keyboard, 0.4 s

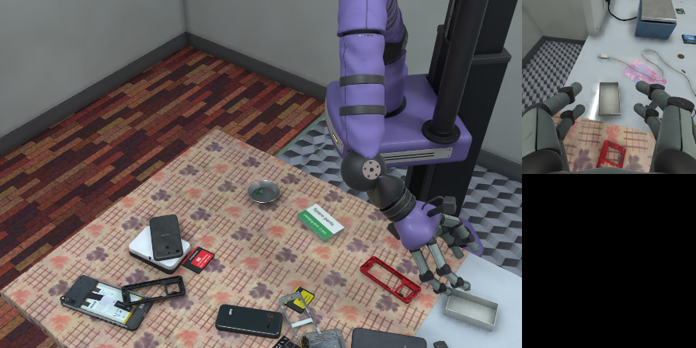R 347 815 654, 71 62 -34, -43 0 -90, 74, tips 18 -45 147, 18 45 147, -18 45 146, -18 -45 147. Camera 926, 0 67 74, 100 0 0

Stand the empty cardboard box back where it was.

> a18 r27 w9 j1
